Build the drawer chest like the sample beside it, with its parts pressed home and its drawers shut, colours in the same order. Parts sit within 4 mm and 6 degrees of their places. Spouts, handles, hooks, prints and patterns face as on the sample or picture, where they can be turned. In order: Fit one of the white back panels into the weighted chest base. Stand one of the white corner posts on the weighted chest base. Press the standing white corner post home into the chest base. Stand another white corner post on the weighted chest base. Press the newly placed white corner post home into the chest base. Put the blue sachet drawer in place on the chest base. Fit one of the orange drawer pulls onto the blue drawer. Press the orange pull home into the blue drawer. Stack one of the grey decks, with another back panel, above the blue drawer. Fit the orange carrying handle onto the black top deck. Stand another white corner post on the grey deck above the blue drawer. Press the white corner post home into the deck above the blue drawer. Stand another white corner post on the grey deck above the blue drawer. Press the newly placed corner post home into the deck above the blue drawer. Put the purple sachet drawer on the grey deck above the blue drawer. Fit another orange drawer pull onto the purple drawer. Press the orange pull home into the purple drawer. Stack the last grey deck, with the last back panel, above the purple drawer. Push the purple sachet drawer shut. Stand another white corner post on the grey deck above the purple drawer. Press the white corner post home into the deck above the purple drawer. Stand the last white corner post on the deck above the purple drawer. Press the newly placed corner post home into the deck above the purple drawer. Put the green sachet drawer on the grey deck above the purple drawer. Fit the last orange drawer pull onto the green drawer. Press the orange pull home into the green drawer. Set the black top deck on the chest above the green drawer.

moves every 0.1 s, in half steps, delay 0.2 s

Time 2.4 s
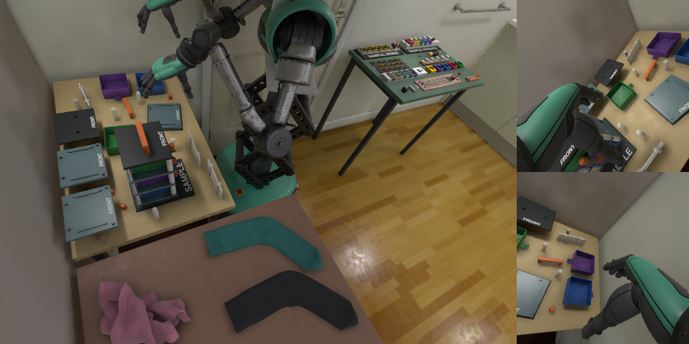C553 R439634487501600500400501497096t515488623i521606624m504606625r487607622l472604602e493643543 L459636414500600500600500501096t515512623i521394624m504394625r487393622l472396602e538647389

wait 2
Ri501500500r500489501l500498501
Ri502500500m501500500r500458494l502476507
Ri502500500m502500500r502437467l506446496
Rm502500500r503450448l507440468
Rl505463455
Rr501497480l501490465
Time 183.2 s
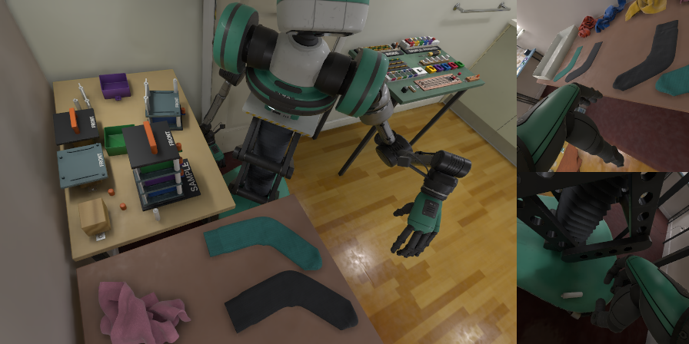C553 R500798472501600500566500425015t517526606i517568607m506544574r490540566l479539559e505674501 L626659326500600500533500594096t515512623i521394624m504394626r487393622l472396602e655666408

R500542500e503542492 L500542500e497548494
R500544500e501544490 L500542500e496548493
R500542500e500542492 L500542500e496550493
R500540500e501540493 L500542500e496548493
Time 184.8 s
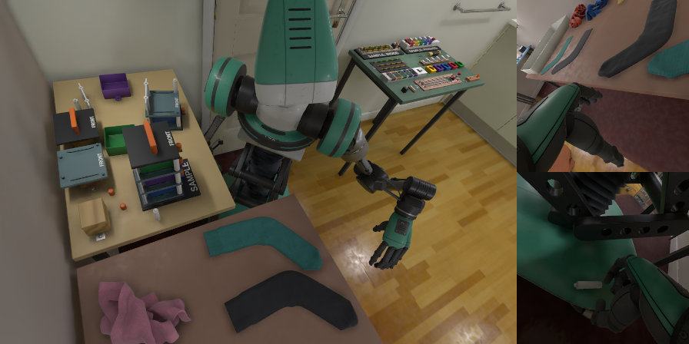C553 R500826471501600500566499425015t517526606i517568607m506544574r490540566l479539559e507700496 L626685327500600499533501594096t515512623i521394624m504394626r487393622l472396602e653699402

R506502500499494499500
R510502499499488499500e487500504
R514504497500480500500e476498507
R518506496500476500500e467498507
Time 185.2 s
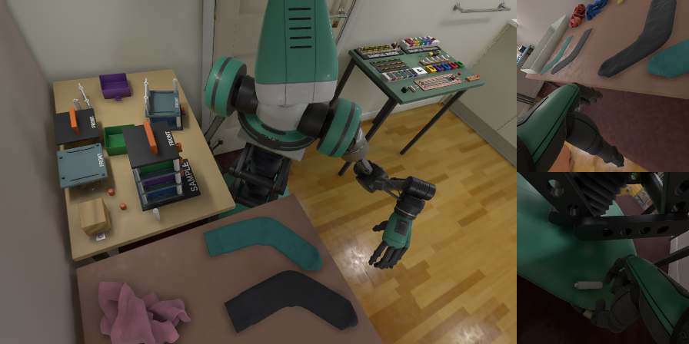C553 R501826471501600499568499427015t517526606i517568607m506544574r490540566l479539559e506701496 L626686326500600499533501594096t515512623i521394624m504394626r487393622l472396602e653699402

R518510496499472499500e459502501
R517512497499468499500e458508497
R511516497499466499500e459512490
R507520499500468500500e465516482
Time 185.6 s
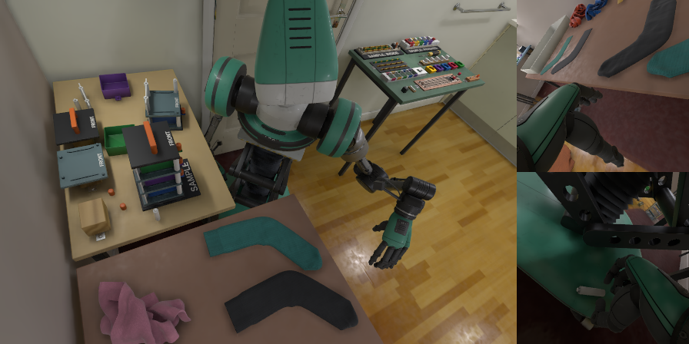C553 R504828470501600499581498441015t517526606i517568607m506544574r490540566l479539559e498701497 L626686326500600499533501594096t515512623i521394624m504394626r487393622l472396602e653699402

R503520500500470500500
R500518500500474500500
R500514500500480497500
R500510500500484497500
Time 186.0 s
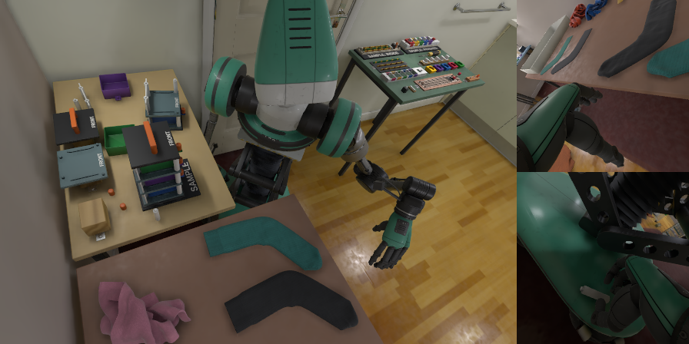C553 R506832470502600499592498461015t517526606i517568607m506544574r490540566l479539559e492704493 L626686326500600499533501594096t515512623i521394624m504394626r487393622l472396602e653699403

R499506501500490500500
hold
hold
hold
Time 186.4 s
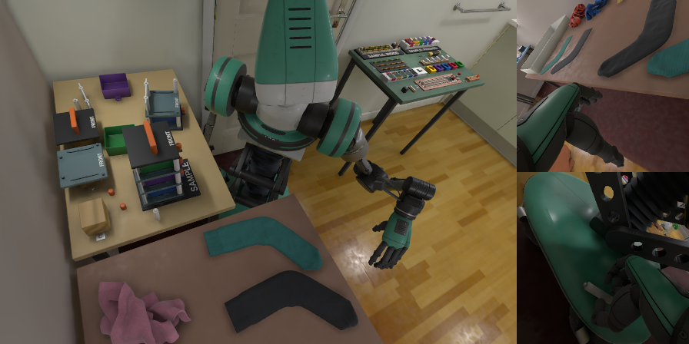C553 R506834470503600498596497471015t517526606i517568607m506544574r490540566l479539559e491706491 L626686326500600499533501594096t515512623i521394624m504394626r487393622l472396602e653699403

R500506500
R501512499501500499500t501505499i501495499m500500499r500500499l500500499
R501514499t501502500i500498500m501500500r500500501l500500501
R500510500503500500500t500504499i500496499r499500500l499500500
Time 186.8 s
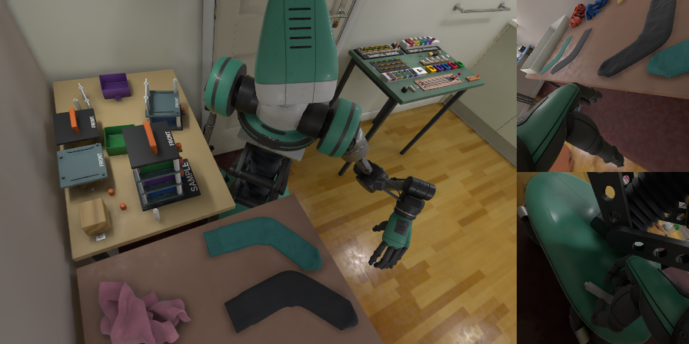C553 R506835470503600499596497471015t517526606i517568607m506544574r490540566l479539559e491707489 L626686326500600499533501594096t515512623i521394624m504394626r487393622l472396602e653699403

R499506501t501509497i501492497m500500497r500500498l500500498
R500504500t500499500i500499500m499500500r500501500l501500500
Rt500497502i499503502r500500501l501500501
Rm500500502
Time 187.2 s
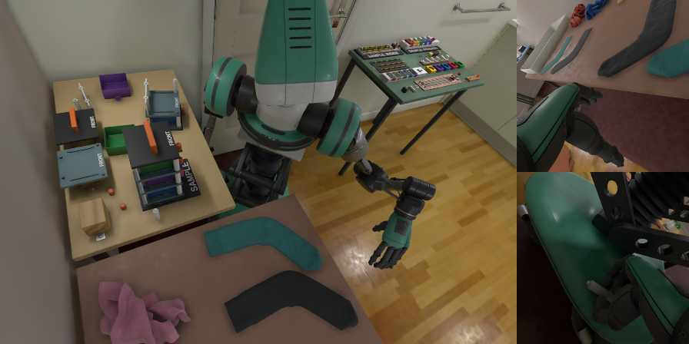C553 R506836470503600500596497471004t518533604i518561605m506544572r490540565l478539558e491708487 L626686326500600499533501594096t515512623i521394624m504394626r487393622l472396602e653699403

Rt500498501
hold
Rt500503500i500497500
Rt500505500i501495500
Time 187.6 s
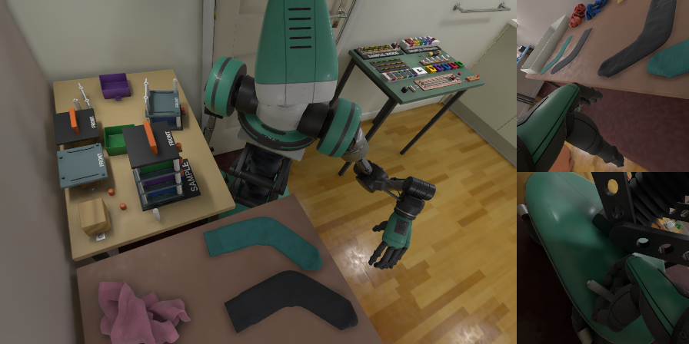C553 R506837470503600500596497471011t517529607i517566608m506544574r490540566l479539560e491708487 L626686326500600499533501594096t515512623i521394624m504394626r487393622l472396602e653699403

Ri501495500
Ri501494500
Ri500495500
Ri500499500
